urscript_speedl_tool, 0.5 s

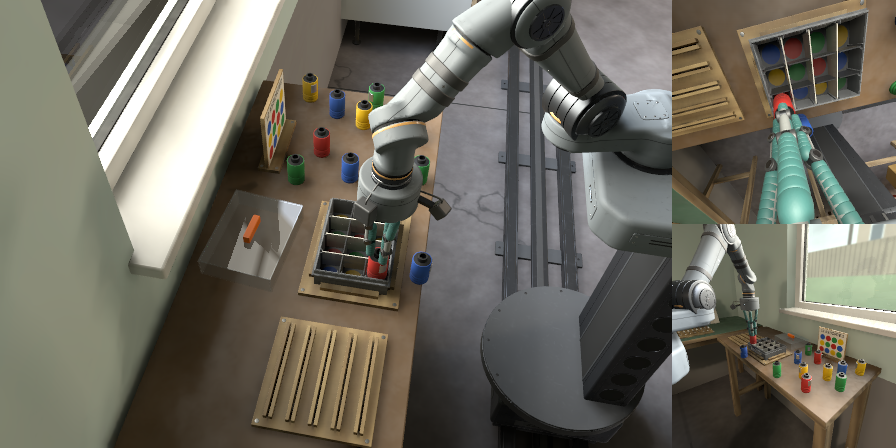R 92 931 704, -2 100 1, -33 -2 94, 17. Base. Camera 1046, 1 77 63, 100 -1 0

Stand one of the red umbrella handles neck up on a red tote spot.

speedl(in_tool([-0.001, 0.000, 0.043, 0.00, 0.00, 0.00]), a=5)
rq_move(190)
set_base([0.000, 0.000, 0.000])
